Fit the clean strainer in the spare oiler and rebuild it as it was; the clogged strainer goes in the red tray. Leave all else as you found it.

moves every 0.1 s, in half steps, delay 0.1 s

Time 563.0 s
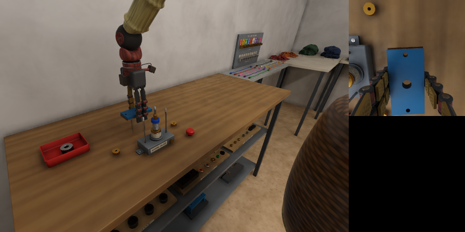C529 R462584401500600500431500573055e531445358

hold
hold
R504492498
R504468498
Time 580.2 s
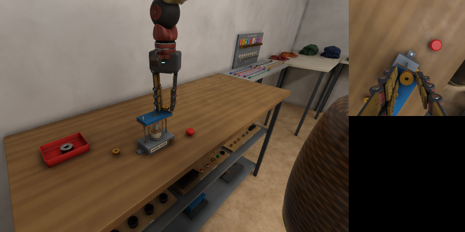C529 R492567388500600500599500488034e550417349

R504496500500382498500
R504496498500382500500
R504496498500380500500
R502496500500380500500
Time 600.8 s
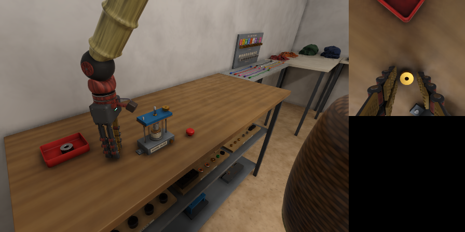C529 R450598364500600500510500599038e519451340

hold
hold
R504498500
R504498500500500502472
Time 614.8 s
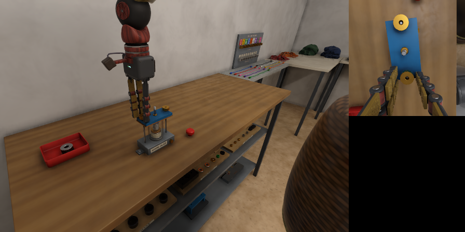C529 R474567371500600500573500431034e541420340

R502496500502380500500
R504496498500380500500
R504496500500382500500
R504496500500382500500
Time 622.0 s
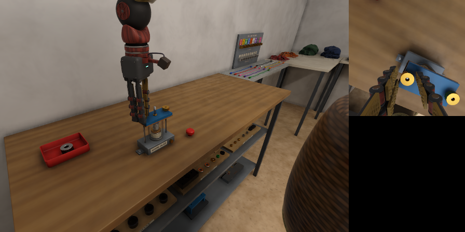C529 R474567371500600500522500598034e541420340

R504496498502388500500
R504496498502388500500
R502496498500390500500
R502496500500390500500
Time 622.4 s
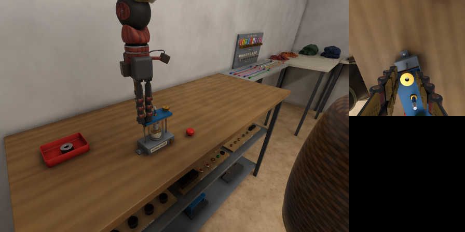C529 R474567371500600500442500581034e541420340

R502498502500398500476
R504496500500436500500
hold
hold
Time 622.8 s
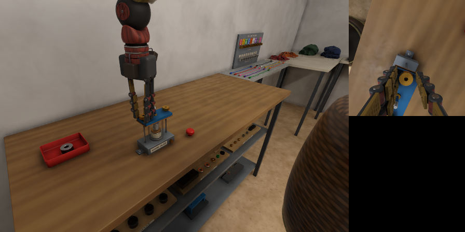C529 R474567371500600500406500535034e540420340

R504496500500500500500
R502498500
hold
hold
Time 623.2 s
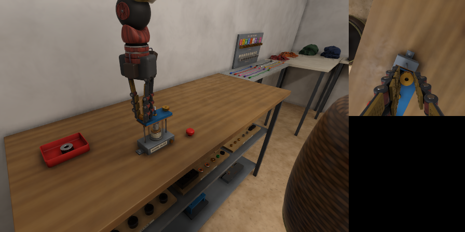C529 R474567371500600500406500535024e540420340

hold
hold
R502496500502508500500
R502496500500546500500
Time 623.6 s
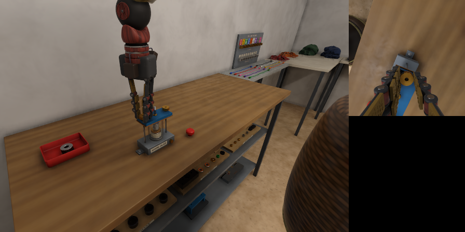C529 R474567371500600500407500536024e540420340

R502496500500588502500
R502496500500608502500
R502496500500612502500
R502496500500612502500
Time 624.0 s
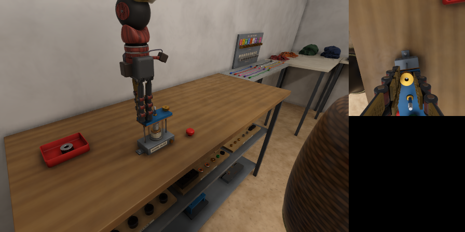C529 R474567371500600500447500585024e540420340

R502496498500612502500
R502496498500612502500
R502496498500612502500
R502496498500612502500
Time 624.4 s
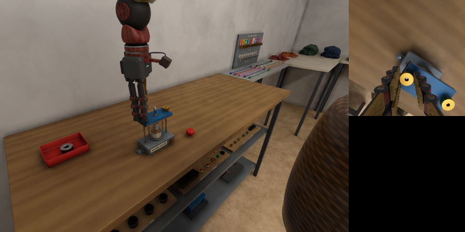C529 R474567371500600500538500592024e540420340

R502496498500614502500
R502496498500614502500
R502496496500612502500
R500496496500612502500
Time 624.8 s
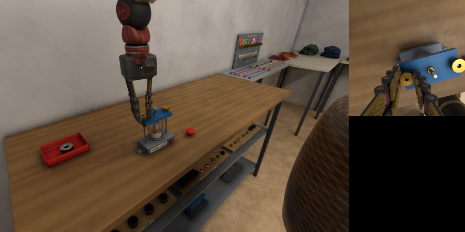C529 R475567371500600500591500542024e540420340

R500496496500612502500
R500496496498612502500
R500496498498612502500
R500496498500612502500
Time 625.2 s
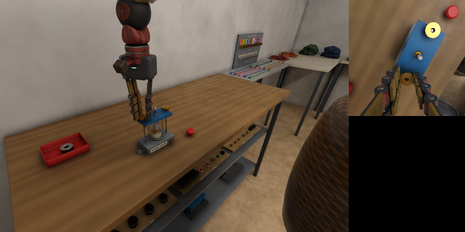C529 R475567371501600500592500460024e540420340

R500496498500610502500
R498496498500592502500
R498496498500574502500
R500496498500566502500
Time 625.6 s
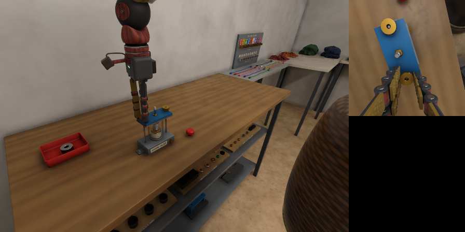C529 R475567371501600500542500409024e540420340

R500496500500562502500
R502496500498540502500
hold
hold
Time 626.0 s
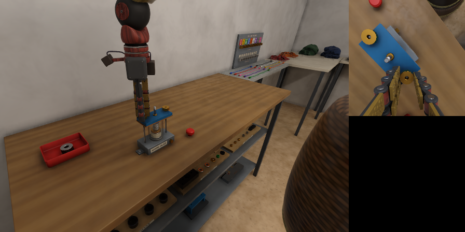C529 R474567371500600500509500400024e540420340

R504496498500502500510
hold
hold
hold
hold
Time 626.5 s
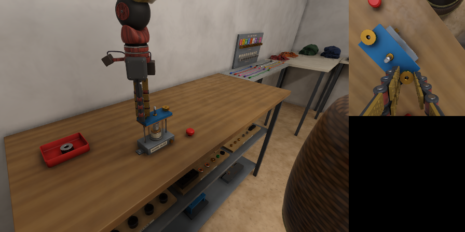C529 R474567371500600500508500400028e540420340

hold
R502494502
R502482500
R506464499500496500514
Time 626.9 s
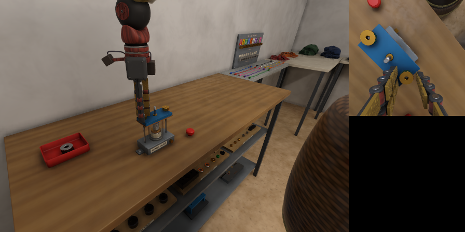C529 R474567371500600500508500400034e541420340

R517444504500478500500
R530434513500454500500
R547440525500428500500
R562456533500410500500
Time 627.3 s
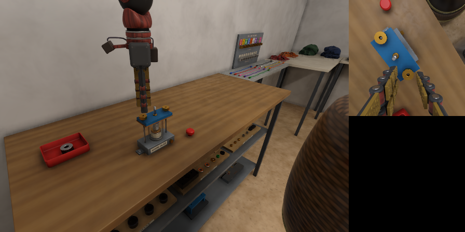C529 R477557372500600500525500403034e546413339

R571476538500402500500
R573490540502400498500
R575504539502400498500
R573514538500398498500
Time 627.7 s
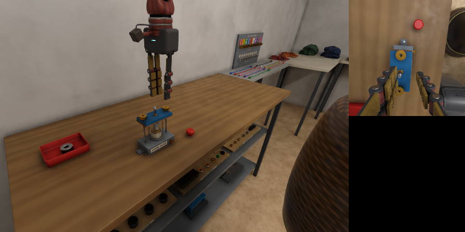C529 R493551382499600500587501451041e558406342

R571528536500398498500
R566540532502400500500
R558550529502400500500
R549558526502398500500
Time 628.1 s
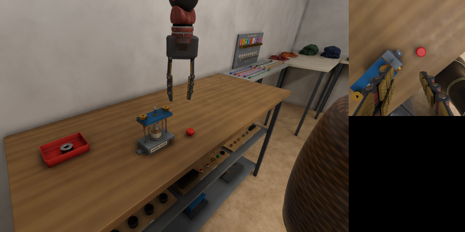C529 R506557389499600500599501515048e561408347

R541568519502398498500
R530574515502402500500
R521580510502414500500
R513578507502430500500
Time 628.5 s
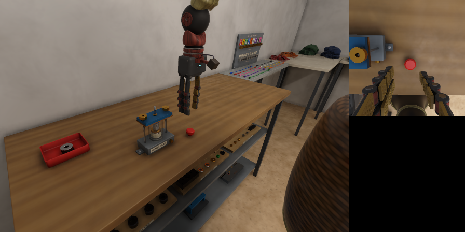C529 R514573393500600499562501579048e559415354

R508564501502460500500
R504546500
R504528498
R504516498500500502500
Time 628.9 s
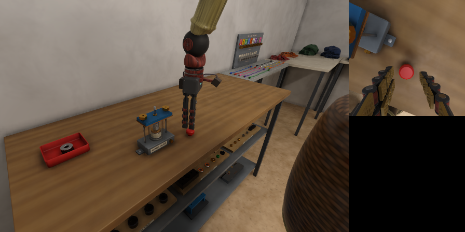C529 R516587394500600500533500594048e554425360

hold
R502498500500500500500
hold
hold
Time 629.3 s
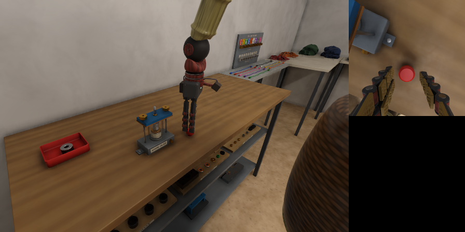C529 R516590394500600500533500594048e553427361

R504516500
R504534498
R504536498
R502522500
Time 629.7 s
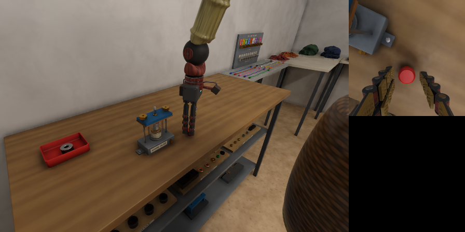C529 R516594394500600500533500594048e552431362

R502510500
hold
hold
hold
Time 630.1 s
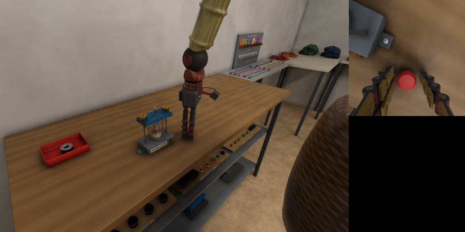C529 R516598394500600500533500594048e550433363

hold
R504496498500500500472
hold
hold
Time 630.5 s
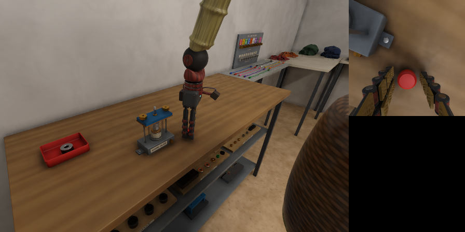C529 R516598394500600500533500594048e550433363

hold
hold
R502498500
hold
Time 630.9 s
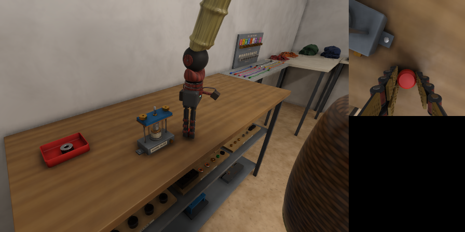C529 R516598394500600500533500594032e551433363

hold
hold
hold
R502494500
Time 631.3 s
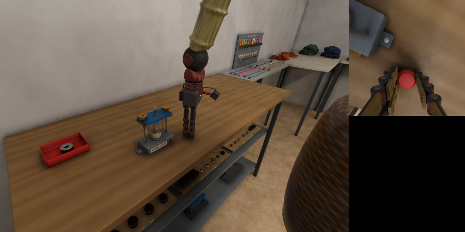C529 R516598394500600500533500594031e550433363

R502476500500494500500
R502454498500484500500
R498432496500454500500
R495422495500424500500
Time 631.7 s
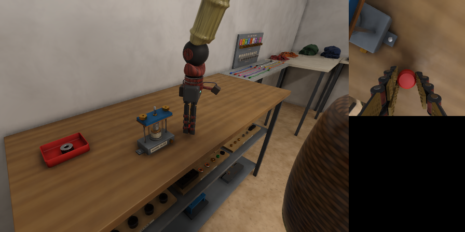C529 R516591394500600500523500597031e552430362

R489420493500406500500
R485424492500400500500
R477426491500400500500
R472428487500400498500
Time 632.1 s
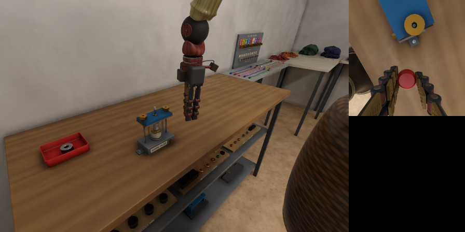C529 R513575392499600500455499589031e557418355

R468434484500400498500
R463436480500400500500
R457440479500400500500
R453444477500400500500
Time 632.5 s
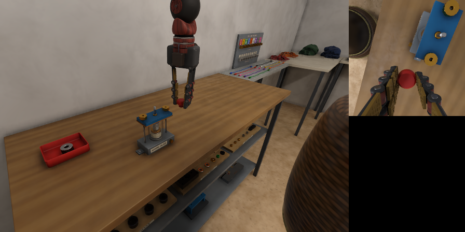C529 R505561389500600500406500534031e558411349

R447454474500400500500
R442462473500400500500
R440476473500402500500
R442492473498412500500
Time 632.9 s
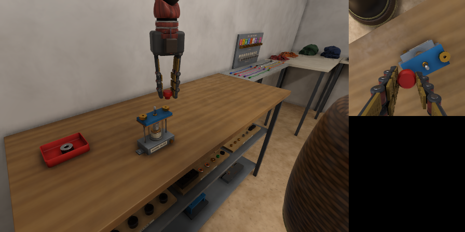C529 R492552383500600501408501460031e556408343

R457512479498438500500
R476526487500464502500
R493524495500484502500
R502512498
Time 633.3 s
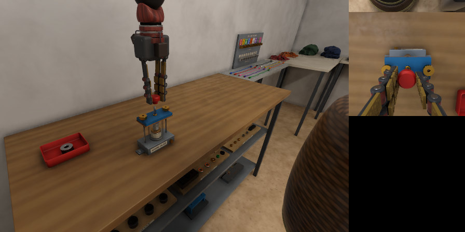C529 R483556379501600500432501427031e550412342

hold
hold
hold
hold
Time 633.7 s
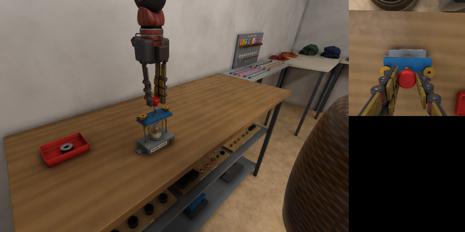C529 R484557379500600500432500426031e549413342

R500498500
R500500502
R502502500
R504506500
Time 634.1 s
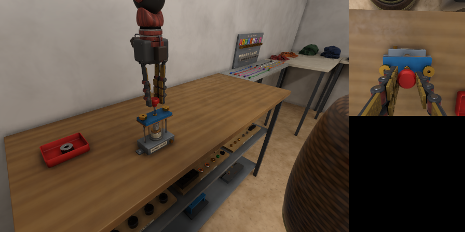C529 R483558380500600500432500426031e548413343

R504508500
R502506500
hold
R502498500
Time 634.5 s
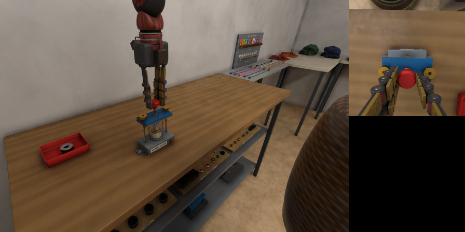C529 R483560379501600500432501426031e547414343

R502498500500500502500
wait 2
R502498500500550502500
R502498500500600502500
R502498500500618502500
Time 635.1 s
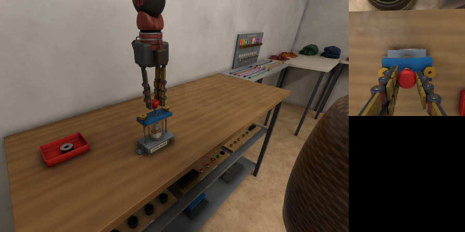C529 R483560379501600500423501437031e547414343

R502498500500620502500
R502498500500620502500
R502498500500620502500
R502498500500622502500
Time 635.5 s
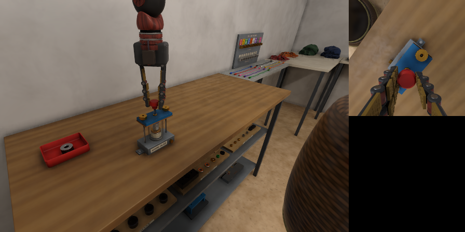C529 R483560380501600500402501520031e547415343

R502498500500622502500
R502498500502620502500
R500498500502620502500
R500498500502622502500
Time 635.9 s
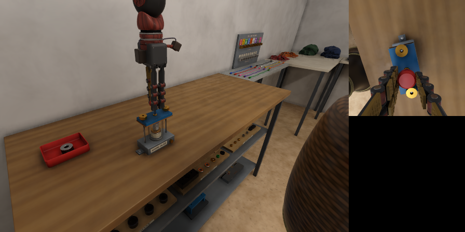C529 R483560379501600499454501589031e547415343

R500498500502622502500
R500498500502620502500
R500498502502620502500
R500498502502620502500
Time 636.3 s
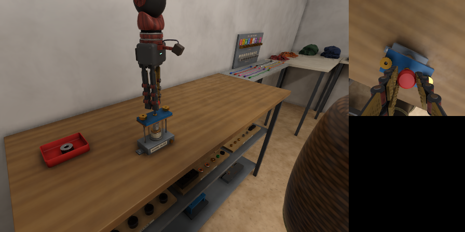C529 R483560379500600499542501591031e547415344

R500498502502620500500
R500498502502620500500
R500498502502622500500
R500498502502622500500
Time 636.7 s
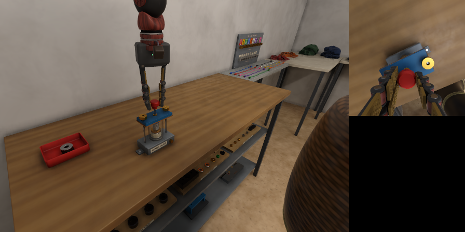C529 R483560379500600499597500525031e548415343

R500498502500620500500
R502498502500620500500
R502498502500620500500
R502498502500620500500
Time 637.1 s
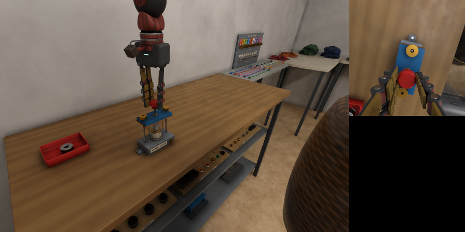C529 R483560379500600500579500439031e548415343

R502498502500620500500
R502498502500622500500
R502498502500614500512
R502498502500570500500
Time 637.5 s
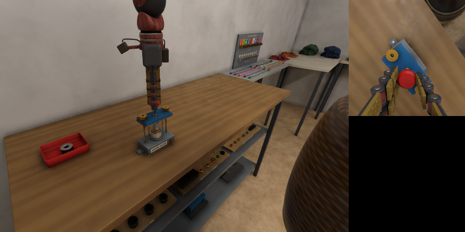C529 R483560379500600500502500400031e547415343

R502498502500526500500
hold
hold
hold
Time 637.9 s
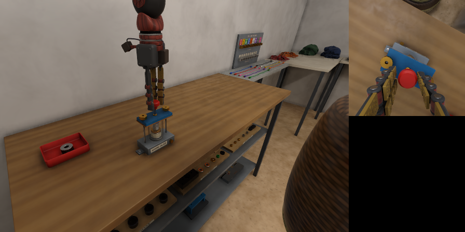C529 R483560380500600500470500405043e547415344

R503494496500492502500
R504494498500450502500
R504496500500406500500
R504498500500384498500
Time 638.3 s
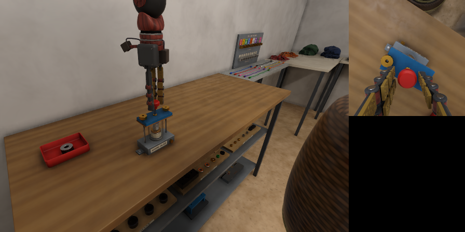C529 R483560380500600500486500401043e548414343

R502498500500380500500
R502496498500380500500
R504494498500382500500
R504496500500382500500
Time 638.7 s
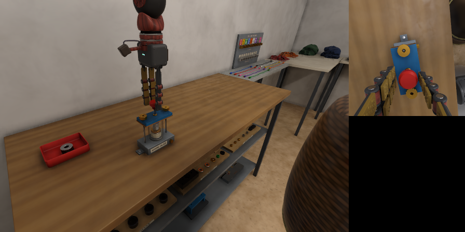C529 R483560380500600500568500426043e548415343

R504496500500380500500
R504496500502380500500
R502496500502382500500
R502498498500382500500
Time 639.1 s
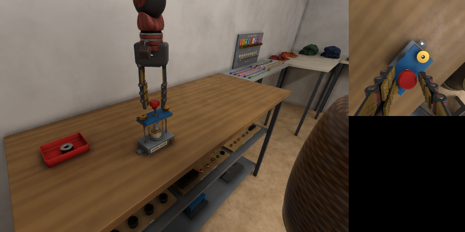C529 R483560380500600500600500507043e548414343

R504496500500380500500
R504496500500380500500
R504496500500382500500
R502496500502382500500
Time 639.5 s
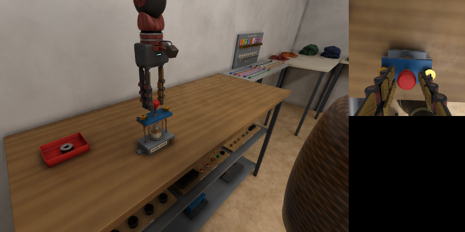C529 R483560380500600500547500588043e548414343

R502496500502380500500
R504496498500380500500
R504496498500382500500
R502496500502382500500
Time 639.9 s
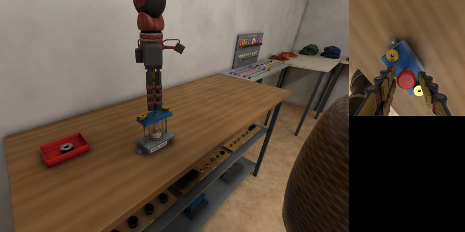C529 R483560380500600500471500596043e548414343

R502498500502388500477
R504498500500430500500
R504496500500476500500
hold
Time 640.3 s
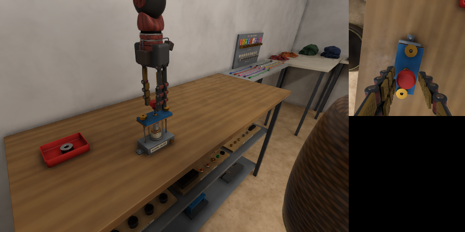C529 R483560380500600500414500551043e548414343

hold
hold
hold
hold
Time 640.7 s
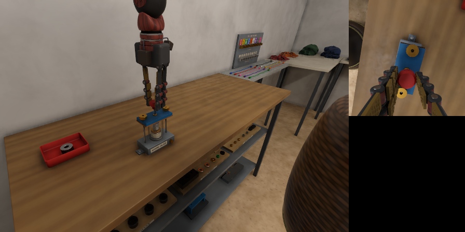C529 R483560380500600500413500550032e548414343

hold
hold
R502496500500550500500
R502496500500600500500
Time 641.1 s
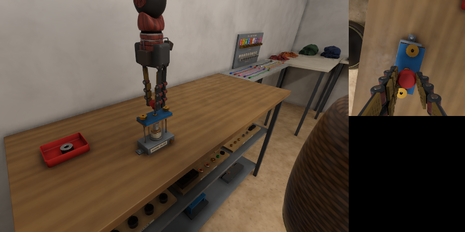C529 R483560380500600500413500550031e548414343

R500496500500618502500
R500496500500620502500
R500496500500620502500
R500496500500620502500
